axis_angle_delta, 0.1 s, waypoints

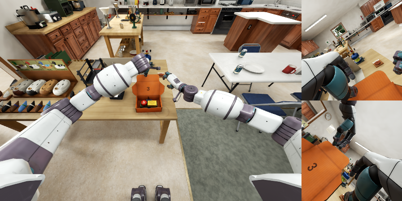R 769 -133 997, 68 22 -70, 57 43 70, 50, tips 21 23 154, 30 93 154, 6 94 154. L 789 38 1073, 30 2 -95, -95 -3 -30, 21, tips 22 -38 153, 30 -79 154, 6 -79 154. Base. Head 0 50. Camera 119 0 1534, 64 0 -77, 0 -100 0

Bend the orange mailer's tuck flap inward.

right position: 0.0 0.0 0.1; gripper: 5.0; thumb: 0.0 0.1 0.0; index: 0.0 -0.1 0.0; middle: 0.0 0.0 0.0
left position: -0.6 -0.1 -2.4; rotation: 0.00 1.00 -0.05 2.4; gripper: 2.0; thumb: 0.0 0.1 0.0; index: 0.0 0.0 0.0; middle: 0.0 0.0 0.0
base: 0.0 0.0 0.0
head: -0.1 -0.4
